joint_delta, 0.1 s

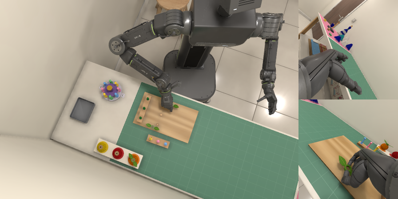R joints 8 64 -46 132 17 -54 75, 382 -185 33, 0 28 -96, 100 -1 0, 7, tips 15 24 90, 15 53 91, 5 36 59, -8 34 53, -18 33 48. L joints -40 29 9 108 25 22 101, 382 333 77, 76 -64 10, -64 -76 8, 81, tips 13 10 103, 18 -89 104, 3 -89 105, -11 -90 102, -24 -88 86. Torso joints 721. Base. Camera 647 -285 1384, -21 -2 -98, -4 100 -2

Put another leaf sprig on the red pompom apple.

R548537544512589464507498t500501499i500498499m500500499r500500499l500500499
